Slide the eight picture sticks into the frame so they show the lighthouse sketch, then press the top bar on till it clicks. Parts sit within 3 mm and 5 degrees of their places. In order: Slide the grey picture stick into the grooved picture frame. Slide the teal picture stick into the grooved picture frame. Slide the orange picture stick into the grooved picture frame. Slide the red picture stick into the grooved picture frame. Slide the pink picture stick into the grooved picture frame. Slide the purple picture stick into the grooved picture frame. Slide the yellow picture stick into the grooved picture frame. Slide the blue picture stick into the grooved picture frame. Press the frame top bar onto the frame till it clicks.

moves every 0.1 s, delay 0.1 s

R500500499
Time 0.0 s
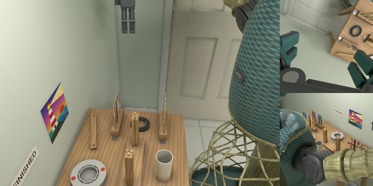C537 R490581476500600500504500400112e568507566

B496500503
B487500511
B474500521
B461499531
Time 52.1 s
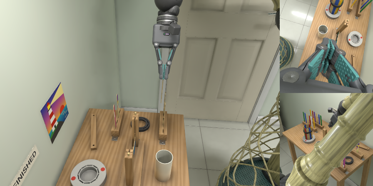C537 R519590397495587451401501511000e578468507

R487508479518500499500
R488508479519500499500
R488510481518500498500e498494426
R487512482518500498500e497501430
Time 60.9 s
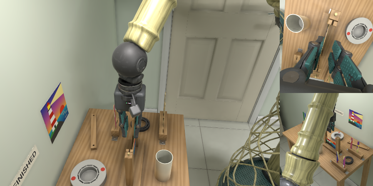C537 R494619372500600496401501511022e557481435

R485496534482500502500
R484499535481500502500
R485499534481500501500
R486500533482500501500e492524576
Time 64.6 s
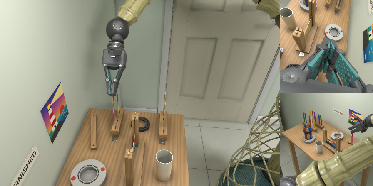C537 R477613411492570429401501512000e554509524

R501447495503500500500e517464490
R503464487510500499500e510463474
R506481479516499498500e504459452
R506494474519500498500e502456434
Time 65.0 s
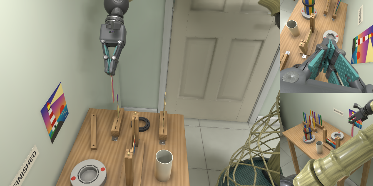C537 R477592409493575434401501512000e561493519

R506501473520500498500
R507505474519500499500
R508508476519500499500
R507509477520500498500
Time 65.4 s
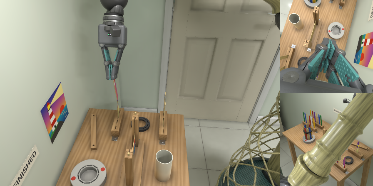C537 R480591398496591458401501511000e562476488

R507510477520500498500
R507512477520500498500
R508514479519500498500e505501429
R508515481519500498500e505506433
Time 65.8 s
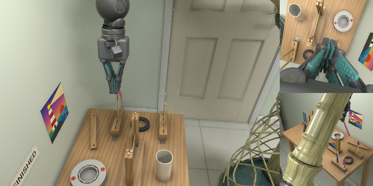C537 R483596389499599486401501511000e564470454

R507517483519500498500e505511434
R508518484520500498500e506516434
R508519485520500499500e506520438
R508519487520500499500
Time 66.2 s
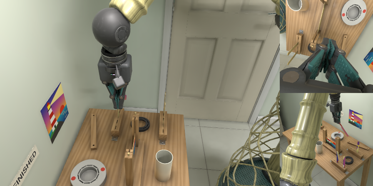C537 R486603381503599515401501511000e566474426

R508520488519500498500
R508521490519500498500
R509522492519499498500
R509523494520499498500e500536459
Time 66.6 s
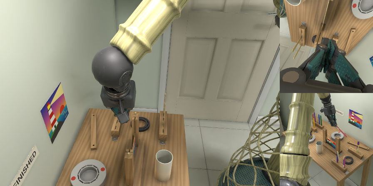C537 R489612376506590543401501512000e568486401

R509523495519500498500e492537472
R507524498516500499500e490534481
R506525500511500499500e489530488
R504522500506500500500e486522499
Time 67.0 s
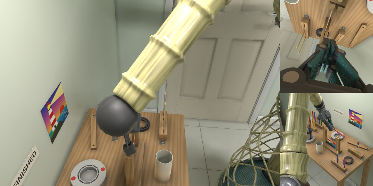C537 R493622374508574566401501511000e565502388

R501517500502500500500e488514504
R499509501
R501503500499500500538
hold
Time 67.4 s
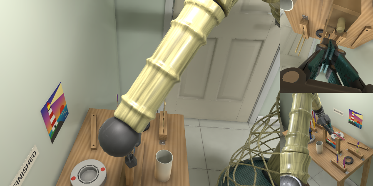C537 R493629374509571570401501511000e561509388

R501499500500500500500
hold
R499500500499500500500
R500498503494500501500
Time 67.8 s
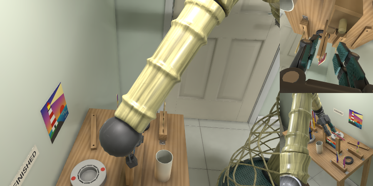C537 R494629374509571570401501511044e561509388

R501496507489500501500
R502495510484500501500
R501495511482500502500
R501495511481500502500e494468545
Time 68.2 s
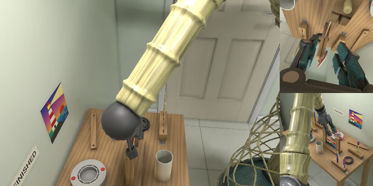C537 R494628376507581559401501511044e561500396

R502495511481500502500
R501495512481501502500
R501495513481501501500
R501495513481500501500
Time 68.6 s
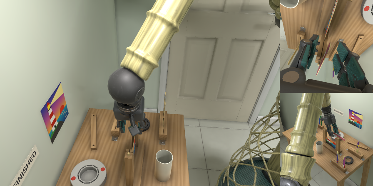C537 R495627381504594534401500511044e559487415

R501495513481500502500e492484559
R502495512483500502500e493490555
R501496510486500501500e494494548
R501498506492500500500
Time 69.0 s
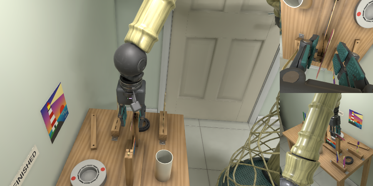C537 R495625387501600507401500511044e557480439

R500499501497500500500
hold
R501500499
R501500500500500500460
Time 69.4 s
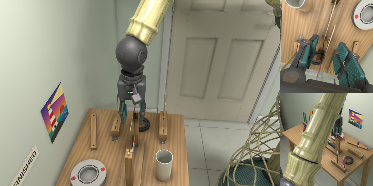C537 R495624388501600500401501511044e556480446

R500500501500500500460
R500500500500500500460
hold
hold
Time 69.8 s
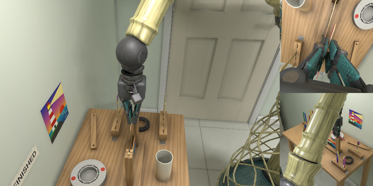C537 R495624388501600500401501511001e556479446

hold
R500499500
R500493498
R500487495
R500488482
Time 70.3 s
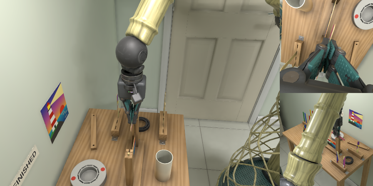C537 R495623388501600500401501511001e556479446

R500494468e500504480
R499500462e498508475
R499502463e498510475
R500505475e497509482
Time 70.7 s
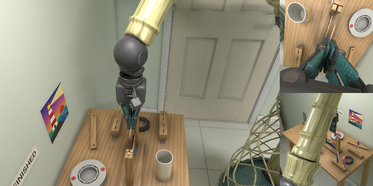C537 R495620376501600500401501511001e557480439

R501510489e496508490
R500508497e497505497
hold
hold
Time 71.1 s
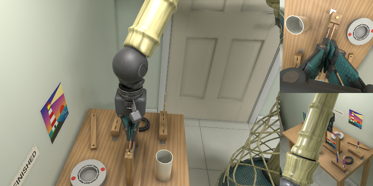C537 R495623369501600500401501511001e555483433

hold
hold
hold
R500500501
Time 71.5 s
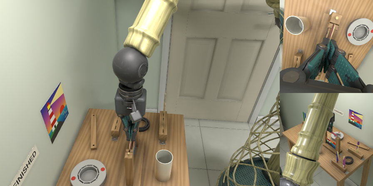C537 R495623369501600500401501511001e555483433

R500500501
hold
hold
R500504500
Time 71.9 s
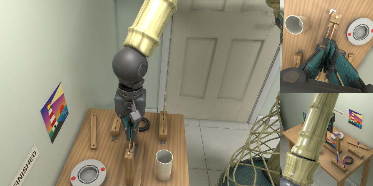C537 R495623370501600500401501511001e555483434

R500508499
R500514499
R501521499
R501530500e489517492
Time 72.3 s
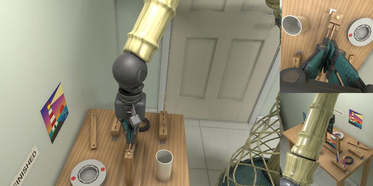C537 R495628370501600500401501511001e554485432

R500536499e487521491
R500531499e489519491
R501521500
R501509500
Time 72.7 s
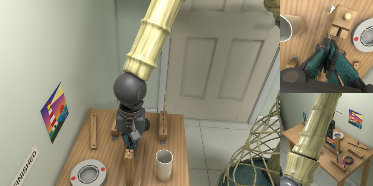C537 R495641369501600500401501511001e549493428

hold
hold
hold
R500501500500500500516
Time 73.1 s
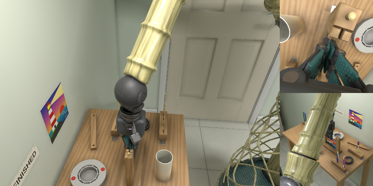C537 R495643369501600500401501511001e549494427

hold
hold
hold
R501499500
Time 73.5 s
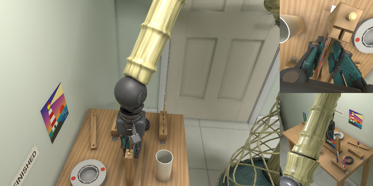C537 R495643369501600500401501511022e549494427

R501492499
R500480500
R500466501e509481513
R500454501e513475517
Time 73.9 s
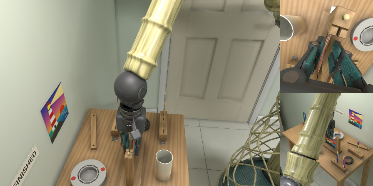C537 R495637369500600500401500512022e550492428

R504452508502500499500e518472514
R510458518506500499514e521471509
R516472531511500499500e522474501
R521488542515500498500e522480492
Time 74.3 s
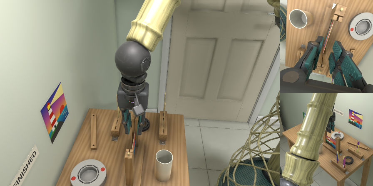C537 R497618375501600506401500511032e558480434

R524499548517500498500e520485486
R524501550518500498500e519487483
R525500551518500498500e519488481
R526499550518500498500e518491480
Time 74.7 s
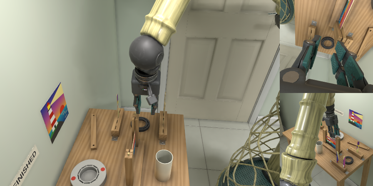C537 R508617395504596529401500511036e567472430

R526499550519500498500e517494478
R525500550519500498500
R524501549518500498500
R525502549518500498500e511503474
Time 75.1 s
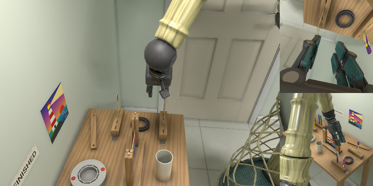C537 R519616417506585553401500511036e575468421

R522513543516500498500e502512473
R517530533512500499500e491524470
R510536519508500499500e485528473
R504531507e485524481
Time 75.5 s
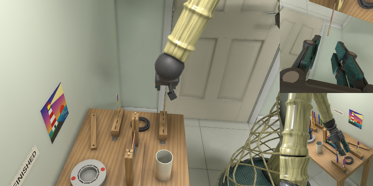C537 R528625433508572568401501511036e576473410

R501519502
R501507501
hold
hold
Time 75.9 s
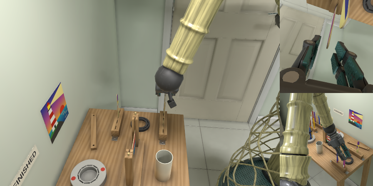C537 R528632435508571570401501511036e571480405

R501500498500500500479
R501499497500500500464
hold
hold
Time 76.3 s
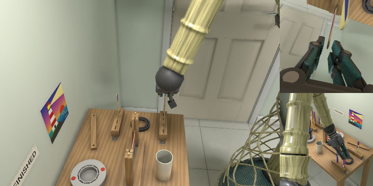C537 R529631434508571570401501511008e572480405

hold
R501498500
R501489500
R500478500e511484509
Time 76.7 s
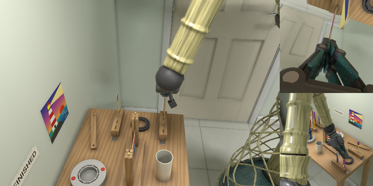C537 R529631434508571570401501511000e572479405

R500468500e516478514
R500461500e520474516
R500454500e524471518
R500449500e527469520
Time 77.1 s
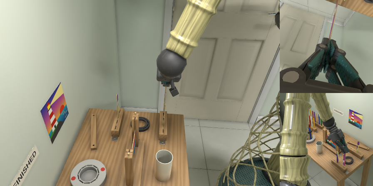C537 R529616434508571570401501511000e579470410

R500448501e529471521
R500450501499501500500e528473523
R496460500494501501500e521475532
R492472500488500501500e512479543
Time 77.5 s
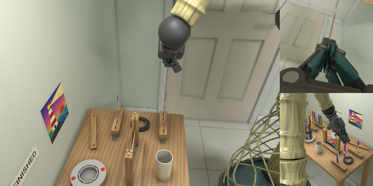C537 R528594434508573568401500511000e591457420

R489488501485500501500e503485548
R488499501483500502500e496491550
R488505500482500502500
R489506499481500502500
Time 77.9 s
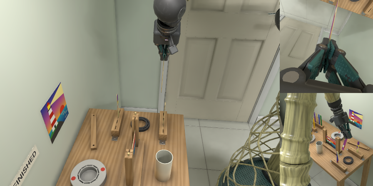C537 R523589434506587549401501511000e594450439

R489508499481500502500
R489509498482500502500
R489511497482500502500e487508554
R489512496481500502500
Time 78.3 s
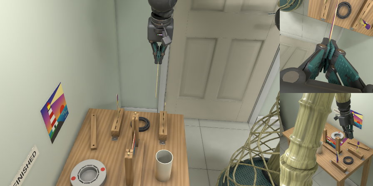C537 R519593433503597523401501511000e590451461

R488513496481500502500
R488514495481500502500
R488516492481500503500
R488517491482500503500e482528553
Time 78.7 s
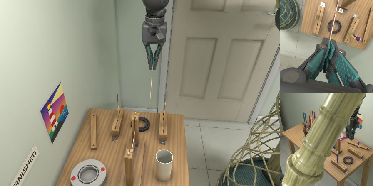C537 R513599431500600495401501511000e583457484

R488517490482500502500e480533553
R487518489481500502500
R487520487481500502500
R488521485481500502500
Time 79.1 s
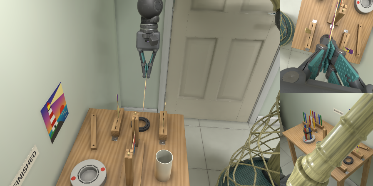C537 R508607427497595468401501512000e575471506

R488521483481500502500
R488521482481500502500
R487522480481500502500
R487522480482500503500
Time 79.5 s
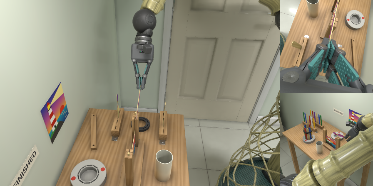C537 R502617419494582444401501511000e566493525

R491523484486500502500
R495523489490500501500e488549519
R498519494e492532511
R500515498
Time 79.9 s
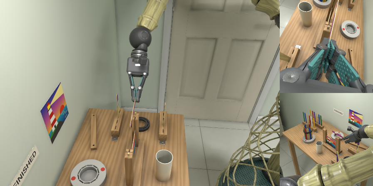C537 R498627414493571430401501512000e559517536

R501508499
R501502499500500500538
hold
R501500499
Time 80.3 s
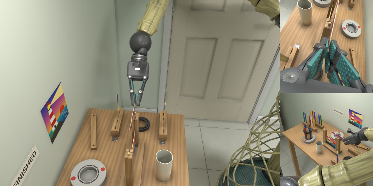C537 R498629414492570429401501512016e558522538

hold
R501500498501500500500
R500498493506500500500
R499497487512500499500
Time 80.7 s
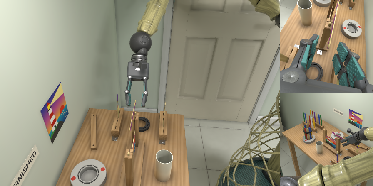C537 R498630413492571430401501512044e557521537

R499495482515500498500e489449441
R499495481516500499500e492451435
R499495482517500499500e495452430
R498495483517500498500
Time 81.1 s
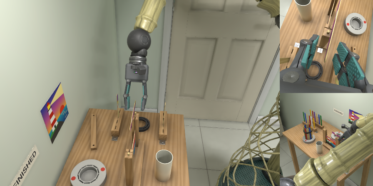C537 R498628406494585448401500511044e553502514

R498496481517500498500
R498495479518500499500
R499495477519500499500
R499495477519500498500
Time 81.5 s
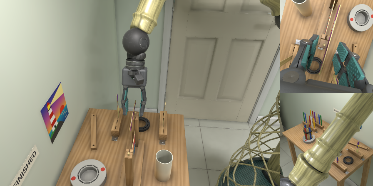C537 R496626398497596471401500512044e552485482

R498496478519500498500e508489428
R498497481516500498500e508495439
R499497486512500499500e507498455
R500498492
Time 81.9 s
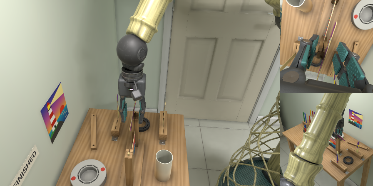C537 R495624389501600496401501512044e555479451

hold
R500500501500500500500
R500500501
R500500499500500500471
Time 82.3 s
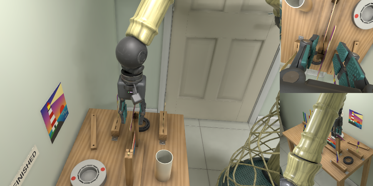C537 R495624388501600500401501512044e556479445

R499500500
R498500501500500500460
R498500501500500500474
hold
